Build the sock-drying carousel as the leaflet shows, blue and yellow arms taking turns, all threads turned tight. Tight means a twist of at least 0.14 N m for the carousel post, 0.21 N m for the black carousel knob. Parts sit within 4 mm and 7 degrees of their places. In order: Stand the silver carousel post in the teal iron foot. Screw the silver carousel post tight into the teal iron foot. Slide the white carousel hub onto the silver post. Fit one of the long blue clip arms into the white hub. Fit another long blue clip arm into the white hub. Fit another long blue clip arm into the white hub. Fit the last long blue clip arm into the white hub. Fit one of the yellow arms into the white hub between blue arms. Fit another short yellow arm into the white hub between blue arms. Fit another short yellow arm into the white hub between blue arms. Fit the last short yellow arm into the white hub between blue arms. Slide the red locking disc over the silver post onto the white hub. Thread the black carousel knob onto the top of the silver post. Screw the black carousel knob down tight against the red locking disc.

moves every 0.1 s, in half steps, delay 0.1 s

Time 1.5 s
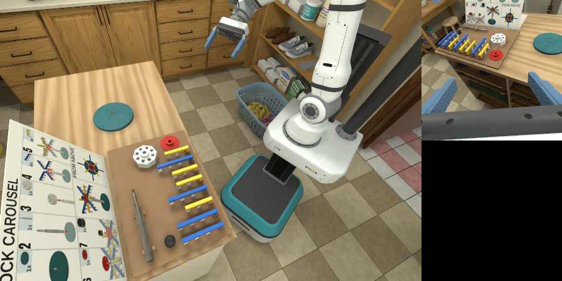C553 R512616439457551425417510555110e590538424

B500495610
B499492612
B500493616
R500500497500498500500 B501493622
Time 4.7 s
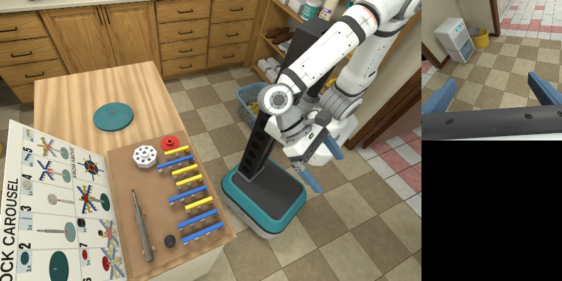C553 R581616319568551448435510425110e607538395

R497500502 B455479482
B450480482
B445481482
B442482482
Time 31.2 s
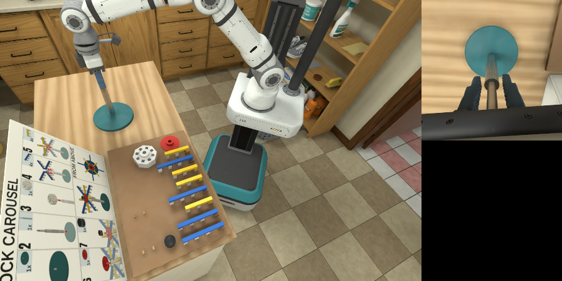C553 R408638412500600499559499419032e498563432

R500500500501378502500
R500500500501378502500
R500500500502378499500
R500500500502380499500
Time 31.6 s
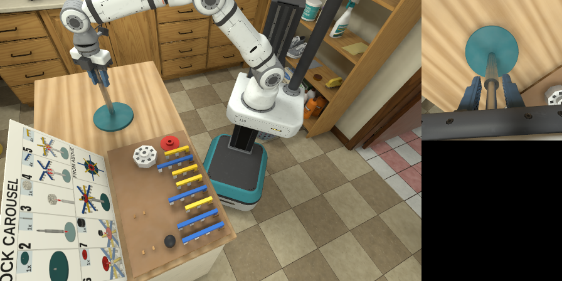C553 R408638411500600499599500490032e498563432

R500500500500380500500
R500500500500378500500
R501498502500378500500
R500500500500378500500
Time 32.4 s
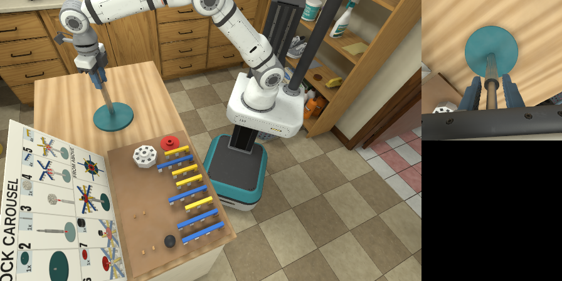C553 R409638411501600500505500600032e497563432

hold
R500500500500500500468
hold
hold
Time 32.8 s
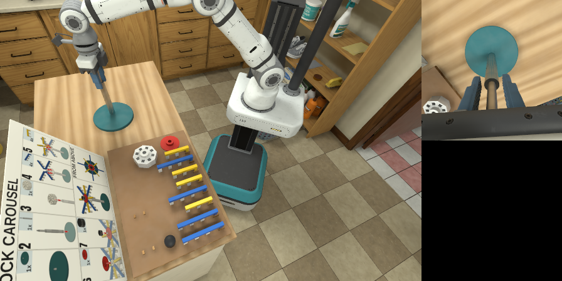C553 R409638411501600500498500600030e498563432

hold
hold
hold
R500500500500526500500
R500500500500570500500
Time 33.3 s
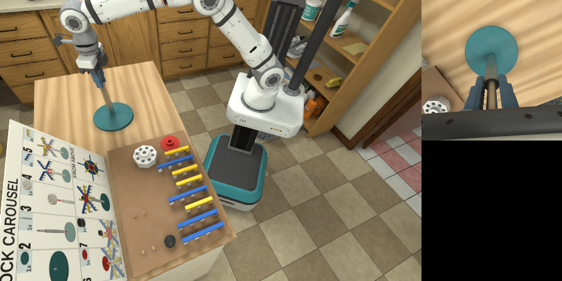C553 R409638411501600500498500600021e497563432

R500500500500606500500
R500500500500620500500
R500500500500622500500
R500500500500622500500
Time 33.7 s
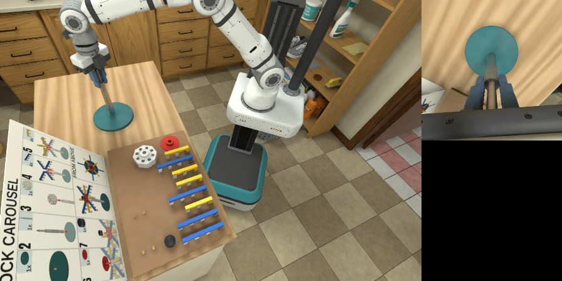C553 R409638411501600500556500583021e497563432

R500500500500622500500
R500500500500622500500
R500500500500620500500
R500500500500620500500
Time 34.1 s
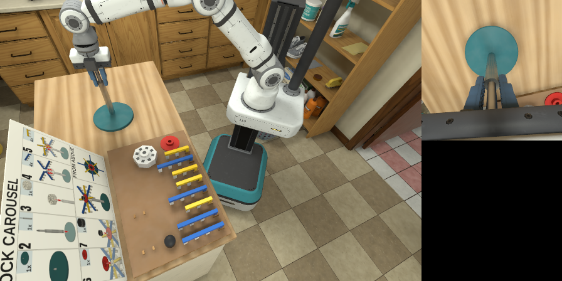C553 R408638411501600500599499514021e498563432

R500500500500622500500
R500500500500622500500
R500500500500622500500
R500500500500622500500
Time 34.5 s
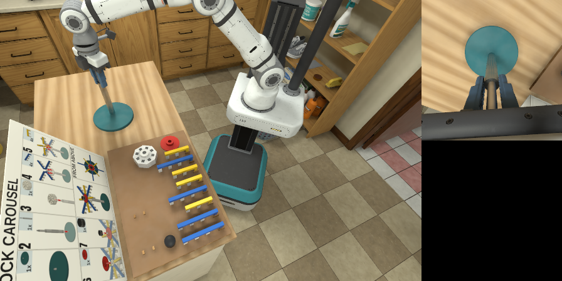C553 R408638411500600500577499436021e498563432

R500500500500622500500
R500500500500622500500
R500500500500622500500
R500500500500622500500
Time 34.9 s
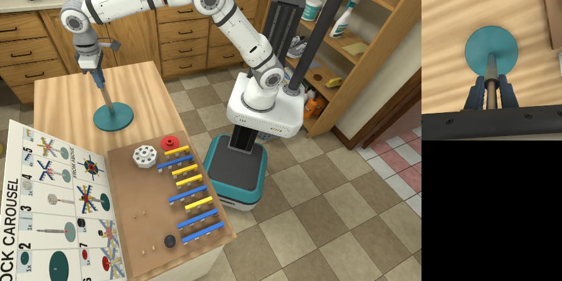C553 R408638411500600500504500400021e498563432

R500500500500622500500
R500500500500620500500
R500500500500620500500
R500500500500622500500
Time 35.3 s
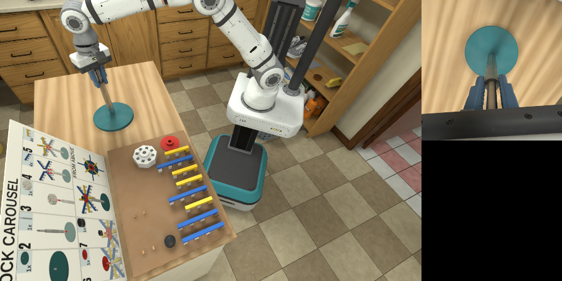C553 R408638411500600500429500430021e498563432

R500500500500622500500
R500500500500622500500
R500500500500622500500
R500500500500622500500
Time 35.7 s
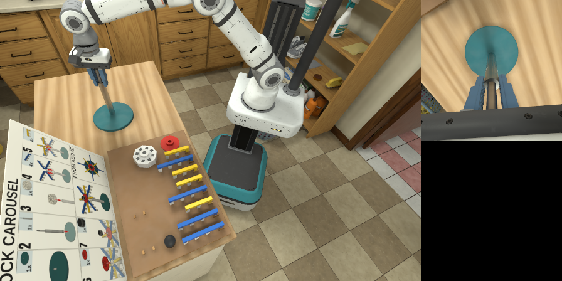C553 R408638412500600500400500505021e498563432

R500500500500622500500
R500500500500622500500
R500500500500596500500
R500500500500552500500
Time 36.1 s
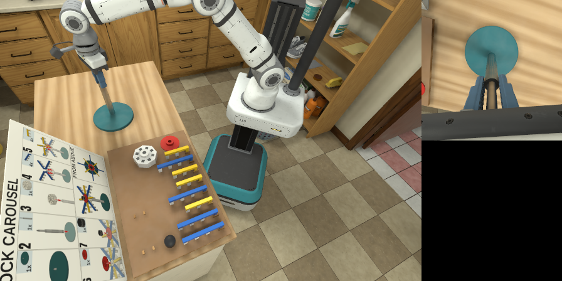C553 R408638411501600500437500578021e497563432

hold
hold
hold
R500500500500500500511
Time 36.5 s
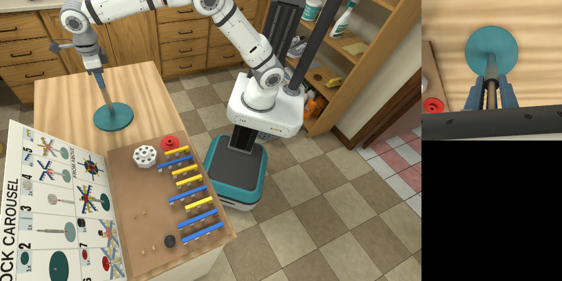C553 R409639411501600500457500590021e497563432

hold
hold
hold
R500500500500474500500
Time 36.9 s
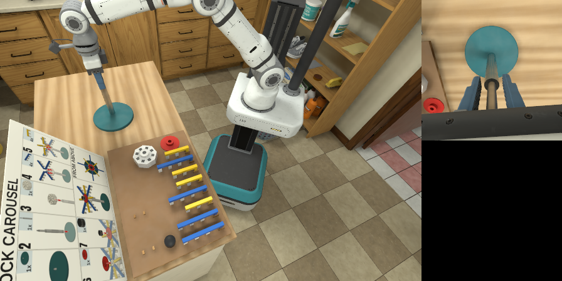C553 R408639411501600500457500590032e497563432

R500500500500430500500
R500500500500394500500
R500498500500382500500
R500498500500380500500
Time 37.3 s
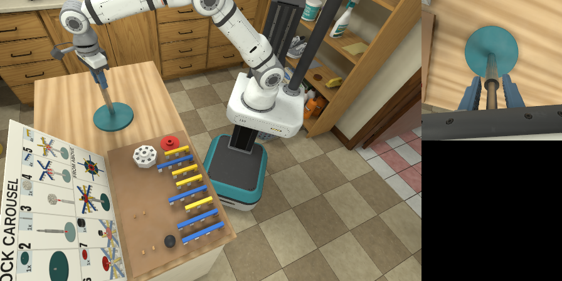C553 R408639411500600500419500558032e497563432

R500500500500378500500
R500500500500378500500
R500500500500378500500
R501500502500378500500
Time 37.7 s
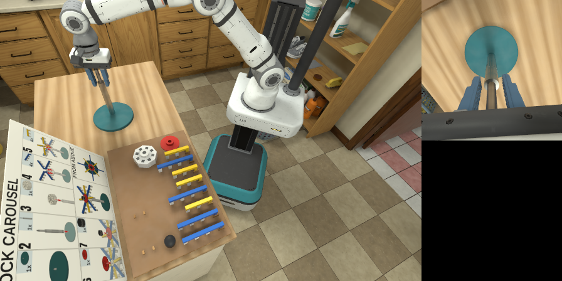C553 R408638411500600500402500479032e498563432

R501500502500378500500
R500500500500378500500
R500500500500378500500
R500500500502380499500
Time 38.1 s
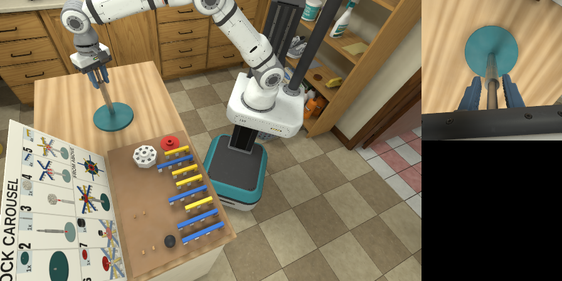C553 R408639412500600500451500413032e498563432

R500500500502380499500
R502498499500378500500
R500500500500378500500
R500498500500378500500
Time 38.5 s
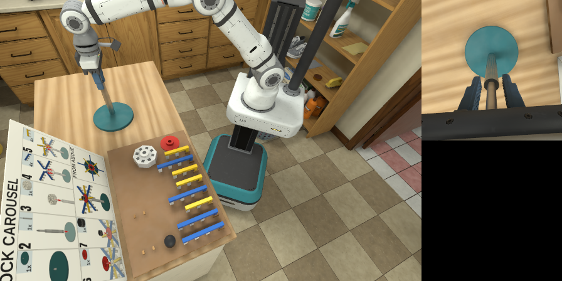C553 R409639411500600500531500405032e498563432

R500500500500378500500
R500500500500378500500
R501500502500380500500
R500500500500380500500
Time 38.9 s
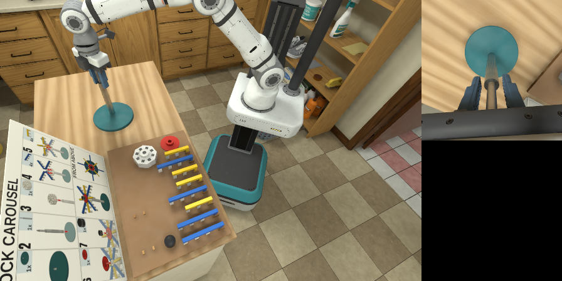C553 R409638412500600499591500459032e498563432

R500500500500378500500
R500500500501378502500
R500500500501378502500
R500500500500378500500
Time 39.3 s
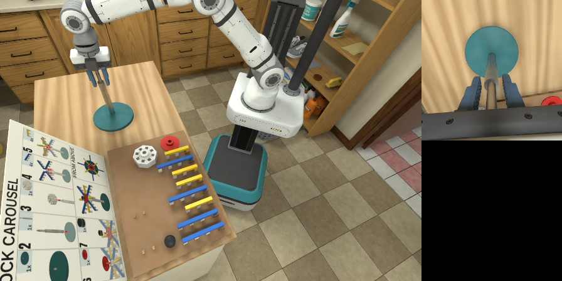C553 R409639412500600500592500540032e498563432

R500500500500378500500
R500500500500380500500
R500498500500380500500
R500498500500404500500
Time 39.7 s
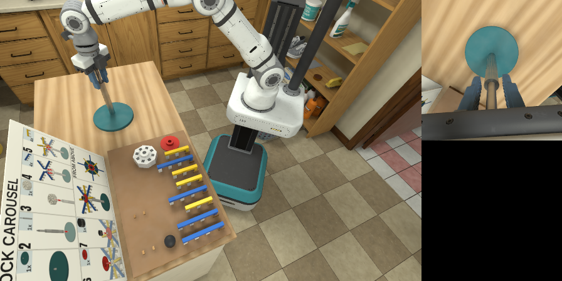C553 R409639411500600500532500595032e498563432

R500500500500446500500
hold
hold
R500500500500502500468
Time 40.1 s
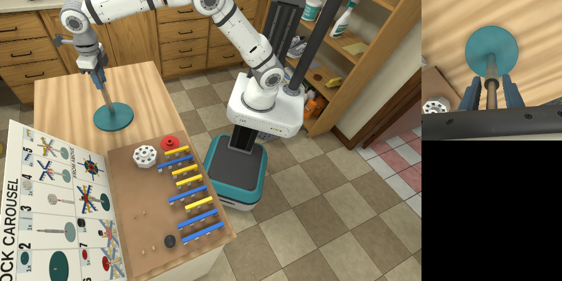C553 R409639411501600500498500600032e498563432

hold
hold
hold
hold
hold
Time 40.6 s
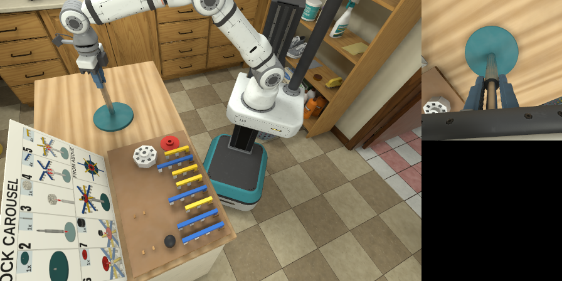C553 R409639411501600500499500600021e498563432

R500500500500524500500
R500500500500568500500
R500500500500606500500
R500500500500620500500
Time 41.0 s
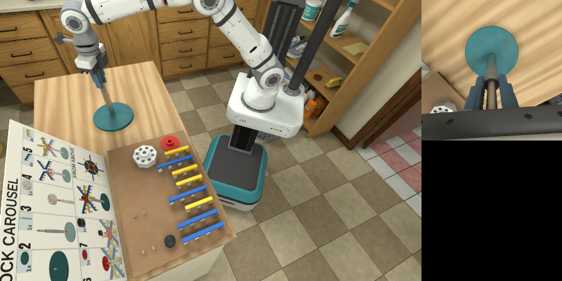C553 R409639411501600500518500598021e498563432

R500500500500622500500
R500500500500622500500
R500500500500622500500
R500500500500622500500
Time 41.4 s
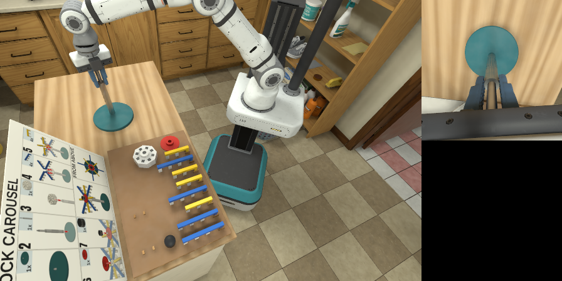C553 R409639411500600500585500553021e498563432

R500500500500620500500
R500500500500620500500
R500500500500622500500
R500500500500622500500
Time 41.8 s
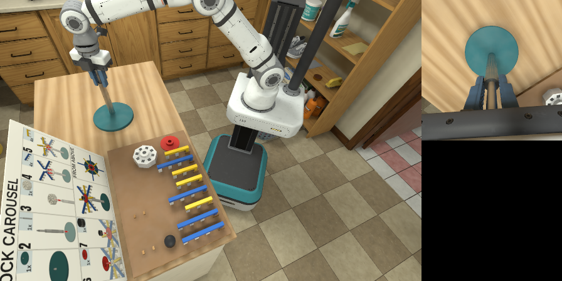C553 R408639411500600500596500474021e498563432

R500500500500622500500
R500500500500622500500
R500500500500622500500
R500500500500622500500
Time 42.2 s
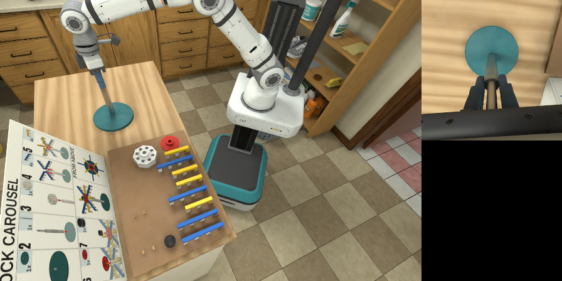C553 R408639411500600500545500411021e498563432

R500500500500622500500
R500500500500622500500
R500500500500622500500
R500500500500620500500
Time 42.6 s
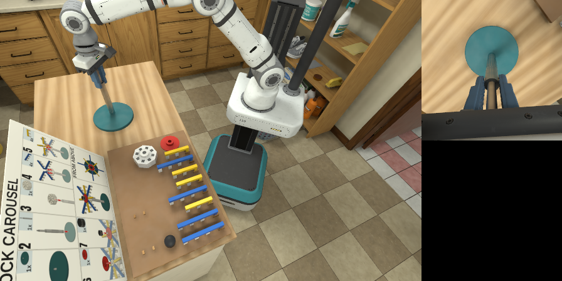C553 R408639411500600500463500407021e498563432

R500500500500620500500
R500500500500622500500
R500500500500622500500
R500500500500622500500
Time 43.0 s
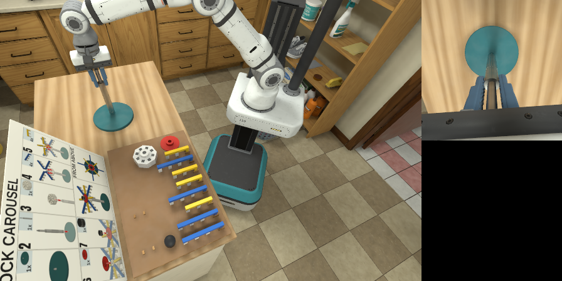C553 R408639412500600500407500464021e497563432

R500500500500622500500
R500500500500622500500
R500500500500622500500
R500500500500622500500
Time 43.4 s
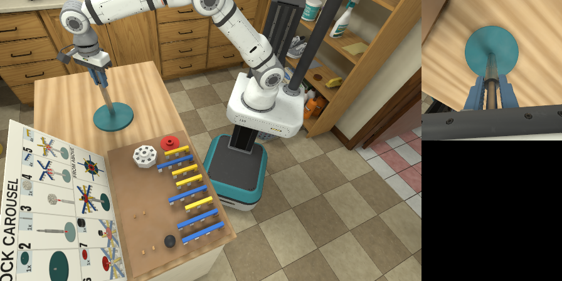C553 R408639412500600500411500546021e497563432

R500500500500596500500
R500500500500552500500
hold
hold
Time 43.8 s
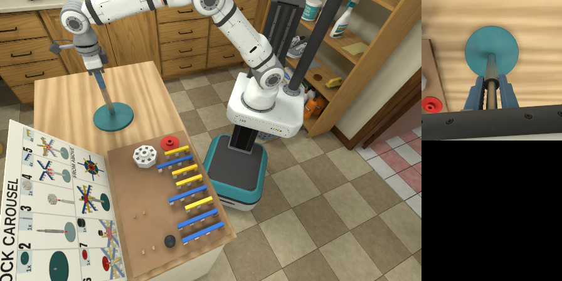C553 R409639412501600500456500590021e497563432

hold
R500500500500500500511
hold
hold
hold
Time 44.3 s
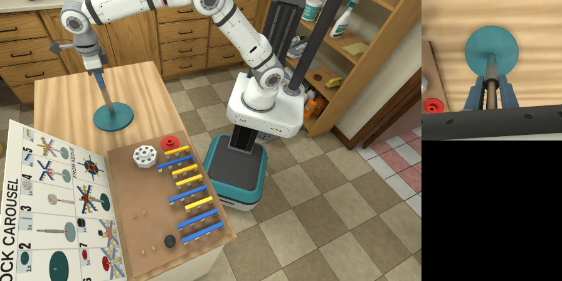C553 R409639411500600500457500590025e497563432

hold
hold
R500500500500474500500
R500498500500430500500
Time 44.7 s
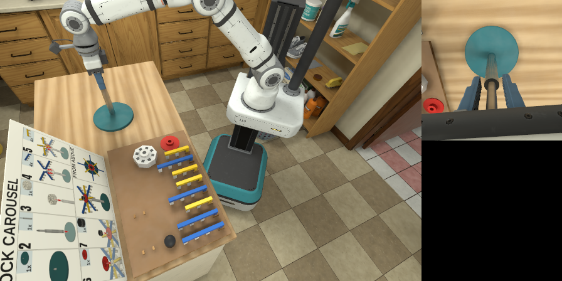C553 R409639411501600500456500590032e497563432

R500498500500394500500
R500500500500382500500
R500500500500380500500
R500500500500378500500
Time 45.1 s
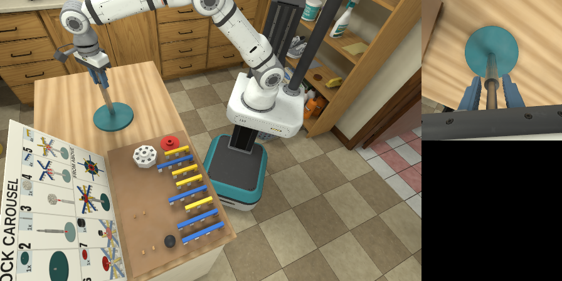C553 R408639411500600500408500540032e498563432

R500500500500378500500
R500500500500378500500
R500500500500378500500
R500498500500378500500
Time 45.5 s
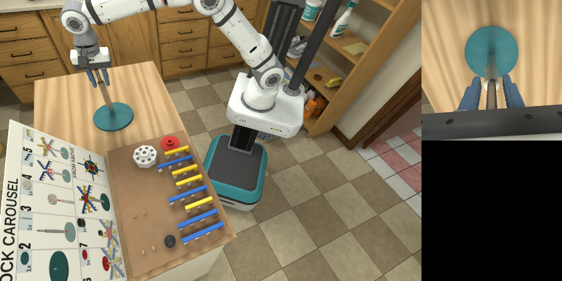C553 R408639411500600500409500459032e498563432

R500500500500380500500
R500500500500380500500
R500500500500378500500
R501500502500378500500
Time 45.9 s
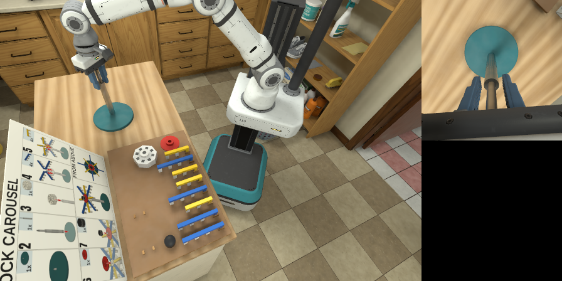C553 R408639411500600500469500405032e498563432

R501498502500378500500
R500500500500378500500
R499500498500378500500
R500500500501378502500
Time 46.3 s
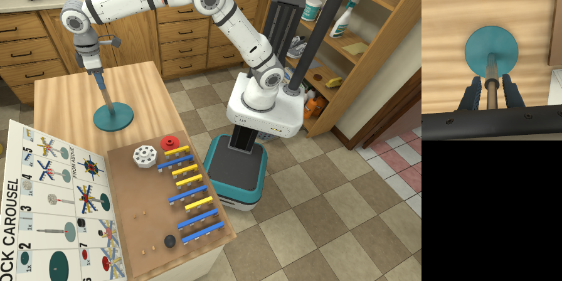C553 R408639411500600499550499414032e498563432

R500500500501378502500
R503498500500380500500
R500500500500380500500
R500500500500378500500
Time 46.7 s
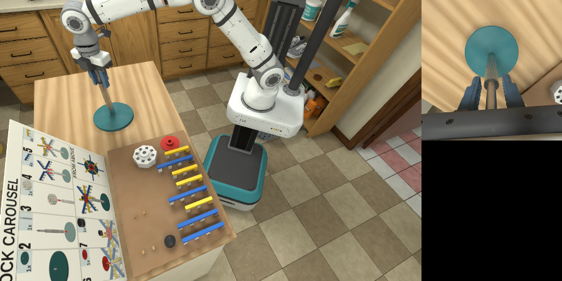C553 R409639411500600499598500479032e498563432

R500500500501378502500
R500500500500378500500
R500500500500378500500
R500500500500378500500
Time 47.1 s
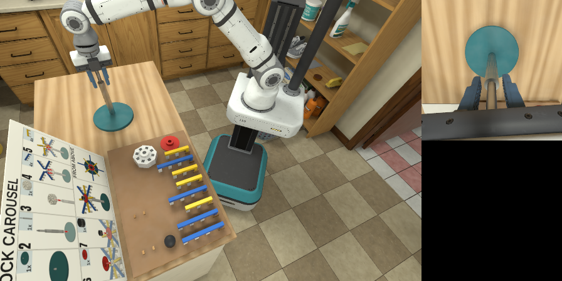C553 R409639411501600499581500559032e498563432

R500498500501378502500
R500498500501380502500
R500500500500404500500
R500500500500448500500
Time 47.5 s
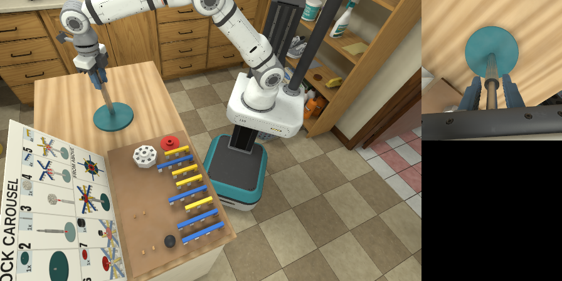C553 R408639411500600500512500599032e498563432

hold
hold
R500500500500500500468
hold
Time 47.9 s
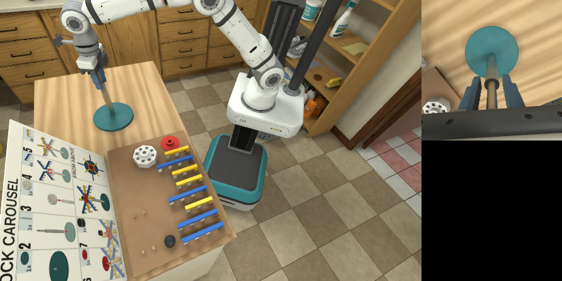C553 R408639411500600500498500600032e498563432

hold
hold
hold
hold
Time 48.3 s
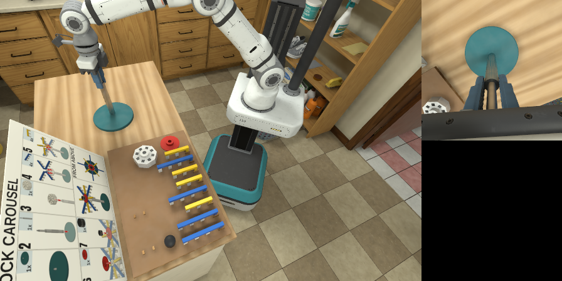C553 R408639411500600500498500600021e498563432

R502500499500526500500
R502500499500570500500
R500500500500606500500
R502500499499620498500
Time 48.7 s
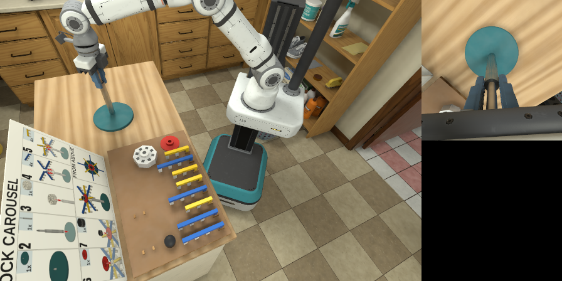C553 R408639411500600500527500596021e498563432

R502500499500622500500
R502500499500622500500
R500500500500620500500
R500500500498620501500
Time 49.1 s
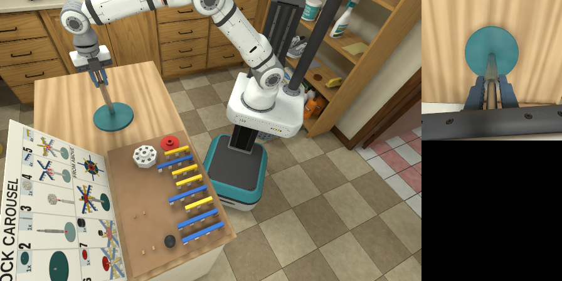C553 R408639412500600500590500544021e498563432

R500500500498622501500
R500500500498622501500
R500500500500622500500
R500500500500622500500
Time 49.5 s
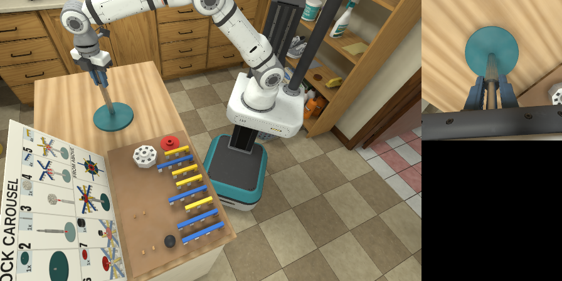C553 R409639412500600500593500463021e498563432

R500500500500622500500
R500500500500622500500
R500500500500622500500
R500500500500622500500
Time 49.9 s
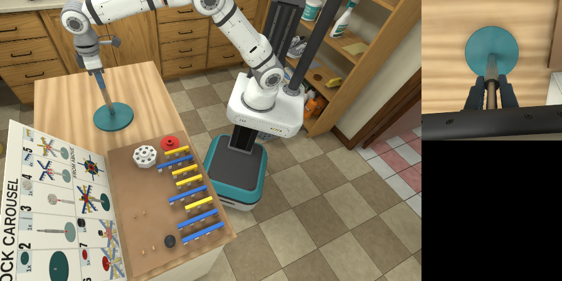C553 R409639411500600500535500406021e498563432

R500500500500622500500
R500500500500622500500
R500500500500620500500
R500500500500620500500
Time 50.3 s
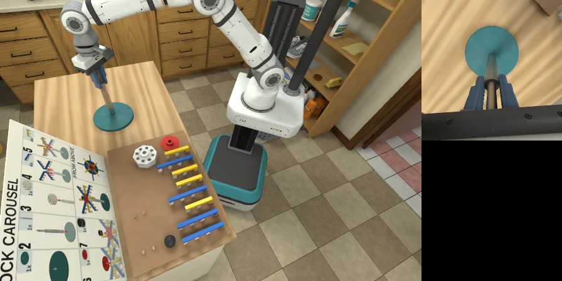C553 R409639411500600500454500411021e498563432

R500500500500622500500
R500500500500622500500
R500500500500622500500
R500500500500622500500
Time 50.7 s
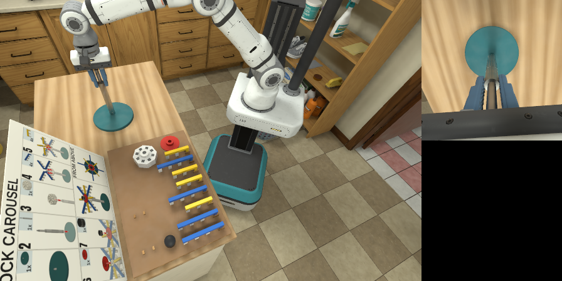C553 R409639411500600500403500474021e497563432

R500500500500622500500
R501500502500622500500
R501500502500622500500
R500500500500622500500
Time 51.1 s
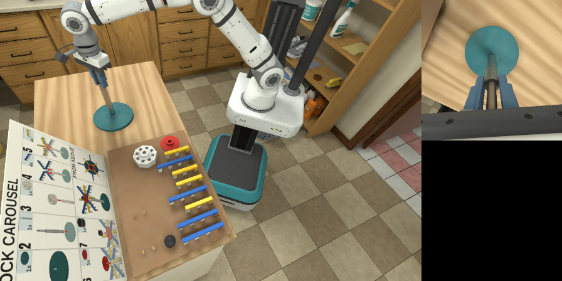C553 R408639411500600500416500555021e497563432

R500500500500596500500
R500500500500552500500
hold
hold
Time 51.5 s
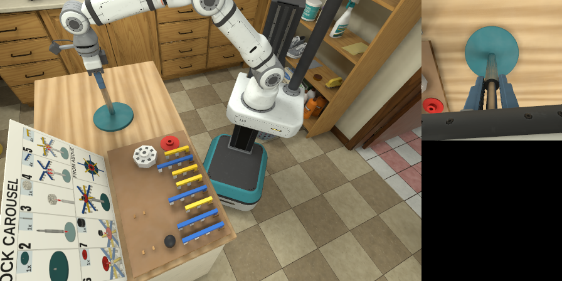C553 R408639411501600500457500590021e497563432

hold
R500500500500500500511
hold
hold
hold
